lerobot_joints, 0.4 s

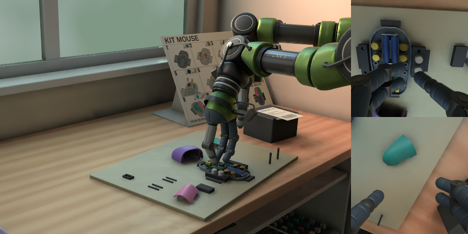R joints -17 10 80 39 -99 79, 471 -29 92, 0 0 -100, 52 -86 0, 71, tips 0 -44 146, 12 43 146, -12 43 147. L joints -19 -6 93 -38 -98 -75, 403 182 58, 0 0 -100, 4 100 0, 11, tips 0 15 145, 12 -14 147, -12 -13 147. Torso joints 734. Base. Camera -137 1069 457, 58 -77 -29, -79 -61 3
{"right_j1.pos": -17.1, "right_j2.pos": 10.0, "right_j3.pos": 80.1, "right_j4.pos": 39.0, "right_j5.pos": -98.7, "right_j6.pos": 79.0, "right_grip.pos": 56, "right_thumb_x.pos": 0.0, "right_thumb_y.pos": -44.3, "right_thumb_z.pos": 145.6, "right_index_x.pos": 11.5, "right_index_y.pos": 43.4, "right_index_z.pos": 146.4, "right_middle_x.pos": -11.5, "right_middle_y.pos": 43.5, "right_middle_z.pos": 146.6, "left_j1.pos": -19.0, "left_j2.pos": -6.0, "left_j3.pos": 92.7, "left_j4.pos": -38.4, "left_j5.pos": -98.0, "left_j6.pos": -74.9, "left_grip.pos": 9, "left_thumb_x.pos": 0.0, "left_thumb_y.pos": 14.7, "left_thumb_z.pos": 145.4, "left_index_x.pos": 11.5, "left_index_y.pos": -13.9, "left_index_z.pos": 147.0, "left_middle_x.pos": -11.5, "left_middle_y.pos": -13.3, "left_middle_z.pos": 146.9, "t1.pos": 734.1, "forward.pos": 0.0, "left.pos": 0.0, "turn_left.pos": 0.0}

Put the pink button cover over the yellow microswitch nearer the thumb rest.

{"right_j1.pos": -17.1, "right_j2.pos": 9.9, "right_j3.pos": 80.1, "right_j4.pos": 39.0, "right_j5.pos": -98.7, "right_j6.pos": 79.0, "right_grip.pos": 56, "right_thumb_x.pos": 0.0, "right_thumb_y.pos": -44.4, "right_thumb_z.pos": 145.3, "right_index_x.pos": 11.5, "right_index_y.pos": 43.8, "right_index_z.pos": 146.4, "right_middle_x.pos": -11.5, "right_middle_y.pos": 43.8, "right_middle_z.pos": 146.6, "left_j1.pos": -15.3, "left_j2.pos": -8.6, "left_j3.pos": 98.8, "left_j4.pos": -38.7, "left_j5.pos": -101.1, "left_j6.pos": -73.9, "left_grip.pos": 35, "left_thumb_x.pos": 0.0, "left_thumb_y.pos": 35.2, "left_thumb_z.pos": 145.4, "left_index_x.pos": 11.5, "left_index_y.pos": -34.3, "left_index_z.pos": 147.0, "left_middle_x.pos": -11.5, "left_middle_y.pos": -34.2, "left_middle_z.pos": 146.9, "t1.pos": 734.1, "forward.pos": 0.0, "left.pos": 0.0, "turn_left.pos": 0.0}
